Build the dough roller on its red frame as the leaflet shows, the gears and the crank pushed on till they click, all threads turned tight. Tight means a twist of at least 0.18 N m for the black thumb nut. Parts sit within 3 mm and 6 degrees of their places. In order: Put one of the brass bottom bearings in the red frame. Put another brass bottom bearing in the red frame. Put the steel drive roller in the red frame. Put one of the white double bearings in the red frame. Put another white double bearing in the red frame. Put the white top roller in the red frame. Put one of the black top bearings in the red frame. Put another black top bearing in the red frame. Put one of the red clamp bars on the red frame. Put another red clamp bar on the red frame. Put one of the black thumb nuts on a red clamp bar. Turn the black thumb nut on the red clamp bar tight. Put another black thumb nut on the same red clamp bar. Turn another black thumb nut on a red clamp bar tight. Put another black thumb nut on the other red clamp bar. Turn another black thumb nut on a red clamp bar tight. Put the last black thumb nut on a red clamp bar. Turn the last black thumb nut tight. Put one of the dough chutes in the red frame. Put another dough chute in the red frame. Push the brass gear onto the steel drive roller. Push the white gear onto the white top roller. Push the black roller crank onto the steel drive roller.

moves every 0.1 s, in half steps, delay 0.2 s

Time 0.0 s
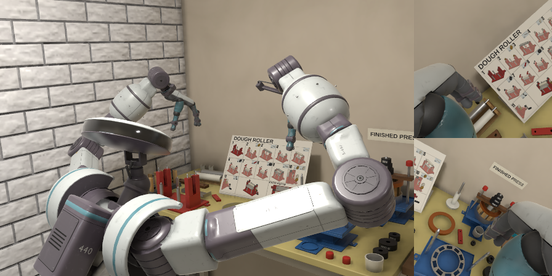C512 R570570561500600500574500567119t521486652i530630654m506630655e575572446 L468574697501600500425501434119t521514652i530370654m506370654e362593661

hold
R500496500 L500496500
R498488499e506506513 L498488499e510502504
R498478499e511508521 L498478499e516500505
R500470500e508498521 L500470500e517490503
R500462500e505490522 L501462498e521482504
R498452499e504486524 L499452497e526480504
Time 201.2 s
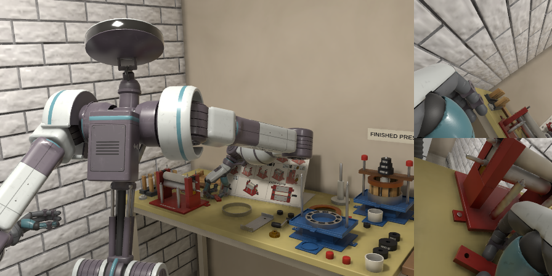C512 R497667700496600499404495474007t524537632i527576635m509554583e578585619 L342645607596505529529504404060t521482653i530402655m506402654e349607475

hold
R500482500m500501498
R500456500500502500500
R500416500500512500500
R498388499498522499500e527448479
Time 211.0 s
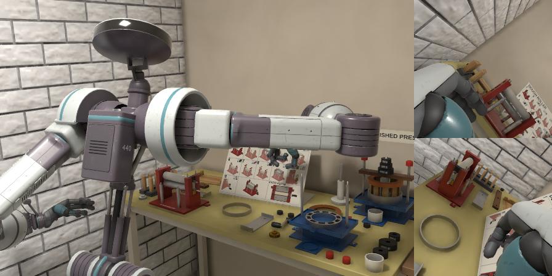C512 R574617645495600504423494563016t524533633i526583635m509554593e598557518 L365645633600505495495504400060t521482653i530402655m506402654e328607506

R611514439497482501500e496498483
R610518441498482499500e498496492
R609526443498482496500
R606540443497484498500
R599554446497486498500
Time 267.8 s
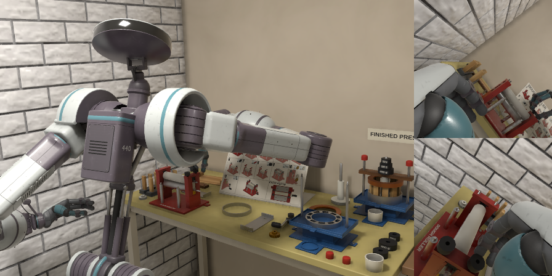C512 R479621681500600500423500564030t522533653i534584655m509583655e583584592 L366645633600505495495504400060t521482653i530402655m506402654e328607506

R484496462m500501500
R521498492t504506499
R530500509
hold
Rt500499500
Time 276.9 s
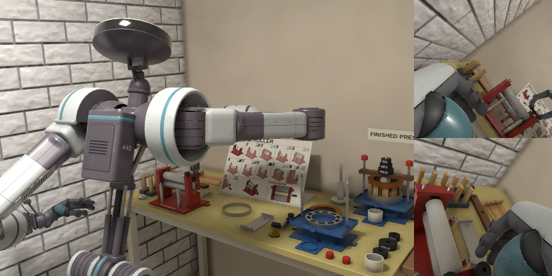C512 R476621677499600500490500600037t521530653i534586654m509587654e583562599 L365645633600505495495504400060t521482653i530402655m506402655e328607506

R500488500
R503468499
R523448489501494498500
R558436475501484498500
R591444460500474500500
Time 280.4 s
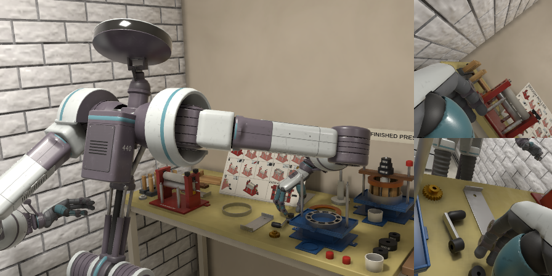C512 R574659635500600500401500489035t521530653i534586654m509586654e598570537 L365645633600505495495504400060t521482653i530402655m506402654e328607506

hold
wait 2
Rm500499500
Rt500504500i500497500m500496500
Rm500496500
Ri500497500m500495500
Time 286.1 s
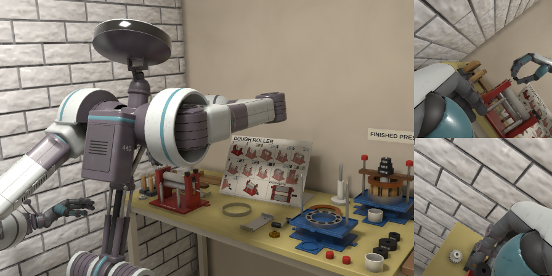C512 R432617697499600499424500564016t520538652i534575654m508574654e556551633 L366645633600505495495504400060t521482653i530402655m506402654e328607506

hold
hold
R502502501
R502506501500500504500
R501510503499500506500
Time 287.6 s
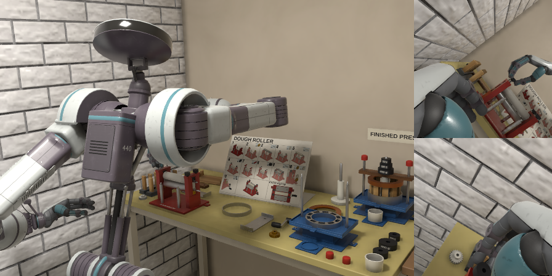C512 R432620698496600498424498565016t520538653i534575654m509574654e557555632 L365645633600505495495504400060t521482653i530402655m506402654e328607506

Rt500506499i499499500m500496499
R500504500
R500508500m500496498
R500510500t500507498i500498499
R500498500t500508498i500497499
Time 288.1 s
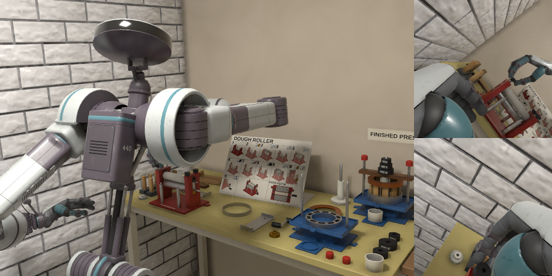C512 R432620698496600498424498564016t520538653i533575654m509574654e557555632 L365645633600505495495504400060t521482653i530402655m506402654e328607506

Rt500507498i500498500
Ri500499500
Rm500497499
hold
hold
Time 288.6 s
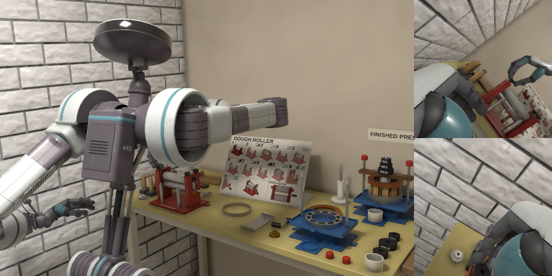C512 R432620698496600498424498564016t520538653i534575655m509574654e557555632 L366645633600505495495504400060t521482653i530402655m506402654e328607506

R500502500
R500506500
R498508499
R498510499
R500508500
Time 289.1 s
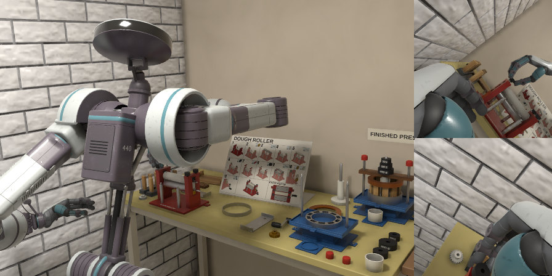C512 R432620698496600498424498565016t520538653i534576655m509574654e557556632 L365645633600505495495504400060t521482653i530402655m506402654e328607506

R500508500t502508498i499497499m500496498
R497500501t502509498
hold
hold
R498500499m500496499
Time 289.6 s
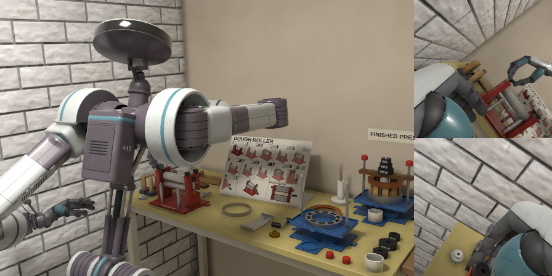C512 R432621698496600498424498565016t520538653i533575654m509573653e557556632 L366645632600505495495504400060t521482653i530402655m506402654e328607506

hold
hold
Rt500505499i500498500m500498500
Rt500501500i500501500m500500499
Rt500499500m500501500
hold
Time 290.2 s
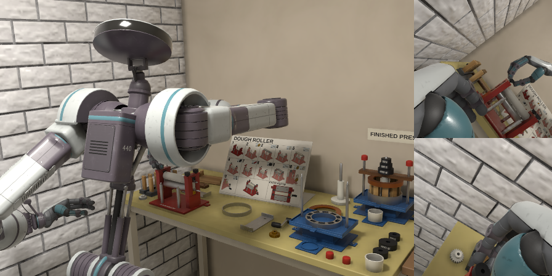C512 R432621698496600498424498565017t520537653i534575655m509574654e557556632 L366645633600505495495504400060t521482653i530402655m506402655e328607506

Rt500499500i500501500m500501500
Ri500502500m500502500
Rt500496500i500504500m500505500
Rm500505500
Rt501497500i500503500
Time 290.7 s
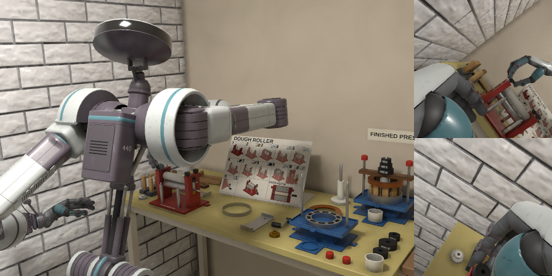C512 R432621698496600498424498564022t520535653i533578654m509577653e557556632 L365645633600505495495504400060t521482653i530402655m506402655e328607506

Rt501500500i500503500m500503500
R500500500501500498500m500502501
R500500500503500495500t501501500m500502501
R497502486504500493500
R494502464
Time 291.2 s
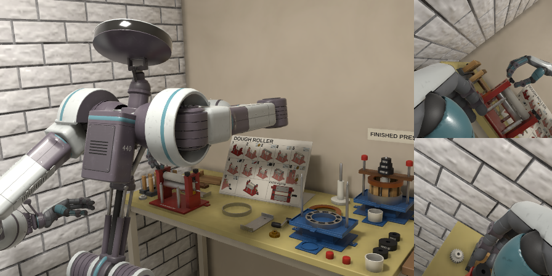C512 R432621698498600499424499564029t521533653i534582654m509582654e556555632 L366645633600505495495504400060t521482653i530402655m506402654e328607506

R509502477
R539500524
R537502554e504494498
R501502555i500499500m500494498
R466502521m500499499
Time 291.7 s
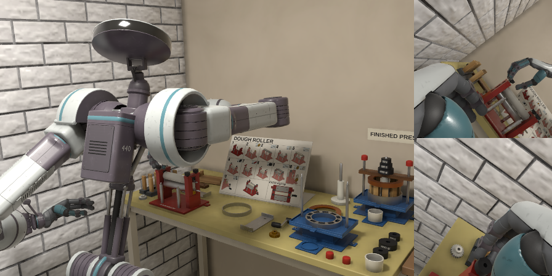C512 R435621699499600500423499564031t521533653i534586655m509584655e558555631 L365645632600505495495504400060t521482653i530402655m506402654e328607506

R441500470
R460498442
R498498442t506506500m500501501e519496484
R539500482t503505500e533492473
R557500533t501501500e528494477
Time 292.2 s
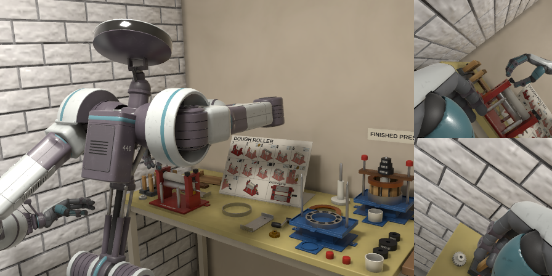C512 R428621693500600500423500564030t521532653i534583655m509583654e555555633 L365645633600505495495504400060t521482653i530402655m506402654e328607506

R541504559e506500494
R500502557t499500500m499494498e478500517
R466502521e467500527
R442502469e472502523
R460498442e494500506
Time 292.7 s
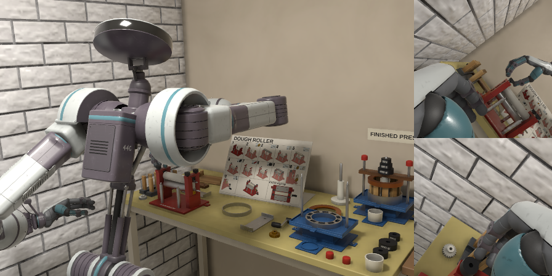C512 R432621702499600499423500564029t521533653i534583655m509583654e554554634 L366645633600505495495504400060t521482653i530402655m506402654e328607506

R500498443t507506499e519500484
R539500482t504505499e534500472
R557500533t501501500e528496477
R541502559m500497499
R501502555m500494499
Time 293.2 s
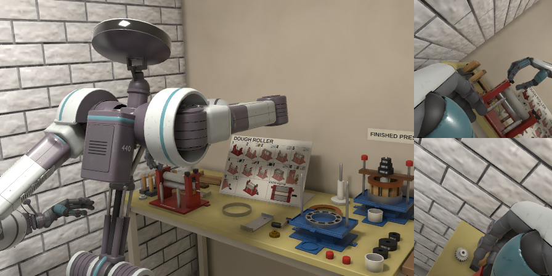C512 R434621696500600501423499564031t522534653i534583655m509587655e558554631 L365645632600505495495504400060t521482653i530402655m506402654e328607506

R464500520m500499500
R442500469
R460498442e492494505
R500500443
R538500484t503505499
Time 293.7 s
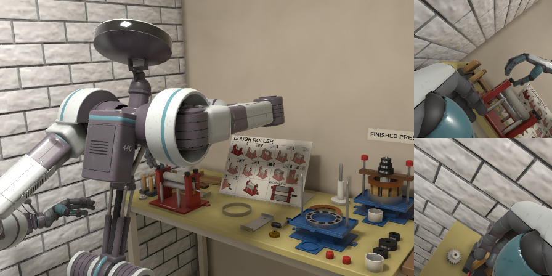C512 R428621696500600500423500564033t519530654i534583655m509582654e553554635 L366645633600505495495504400060t521482653i530402655m506402654e328607506

R558502531t501501500
R543500560
R500502557m500494498e478496520
R465502523m500499500
R442500469
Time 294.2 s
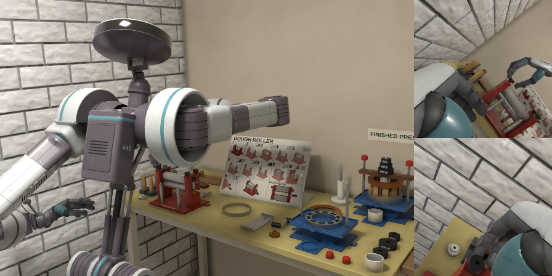C512 R435621702499600500424499564030t522533653i534584655m509583654e556554632 L366645633600505495495504400060t521482653i530402655m506402655e328607506

R460496442
R500498443
R539500482t502505499e533494473
R558500531t500501500e528490477
R541502559e506494494
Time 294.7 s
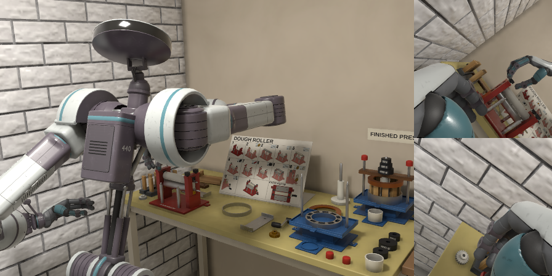C512 R431621693500600501423499564031t522533653i534583655m509586655e557554632 L365645632600505495495504400060t521482653i530402655m506402655e328607506

R500502557m499494498
R465502523i499495499
R442500469i499499500
R462498455
R504498479t506507499m500501500
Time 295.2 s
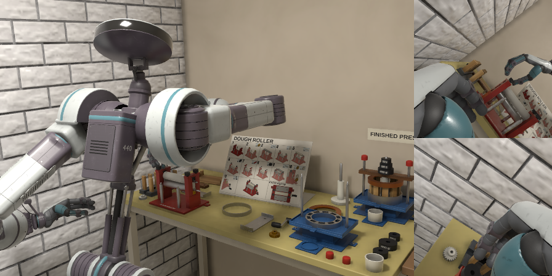C512 R430621700500600500424500565035t516527654i534582654m509582654e553554634 L366645633600505495495504400060t521482653i530402655m506402654e328607506

R530500505t504507499e519494484
R524500508t501503499
Rt500500499
Rt499499500
hold
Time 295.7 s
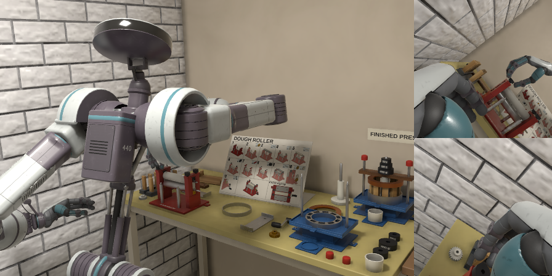C512 R432621698499600500424500564028t522534653i533583655m509583654e556553633 L366645633600505495495504400060t521482653i530402655m506402655e328607506

hold
R498500477
R502500463
R524500499
R542502542m501495499
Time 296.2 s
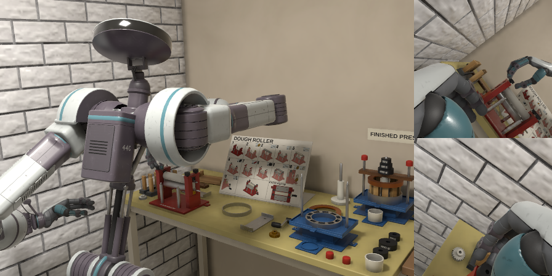C512 R432621694499600500424499564031t521533653i533583655m509587655e557553631 L365645633600505495495504400060t521482653i530402655m506402654e328607506

R519502557m500492499e488494511
R483502543m500497500
R451502496i500497499m500500501
R445498452501500498500m500501500
R479498440t503502500
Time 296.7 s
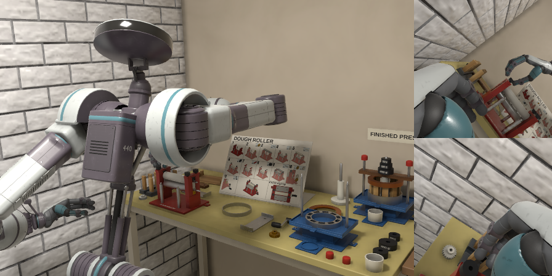C512 R431621701500600499424500564031t518531653i533583655m509582655e554553634 L366645633600505495495504400060t521482653i530402655m506402655e328607506

R520498456t506507499i500501500e528494477
R552500507t502503500e533490473
R556500551t500501500
R523504561m499493498
R483504543i499495500
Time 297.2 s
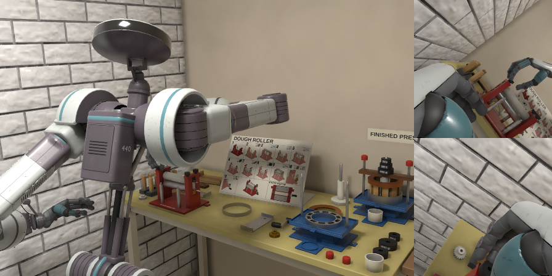C512 R435620697500600501423499564032t522534653i534587655m509585655e558552631 L365645632600505496495504400060t521482653i530402655m506402654e328607506

R449502494
R445498452i500499500e479494515
R479498440m500501500e506492494
R518498455t507507499e528496477
R551502506e533498473
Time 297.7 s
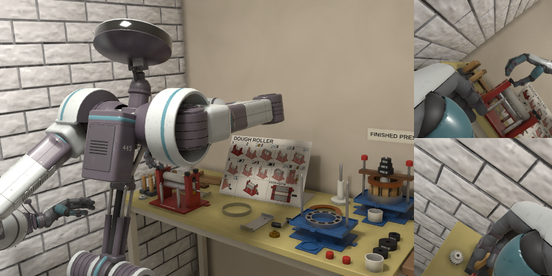C512 R428621695500600500423500564031t520531653i534582655m509582654e554552634 L365645633600505495495504400060t521482653i530402655m506402655e328607506

R556502551t501500500m500499500
R523502561m499493499
R483504543
R451500496m500499500
R447498456t499500500e481494516
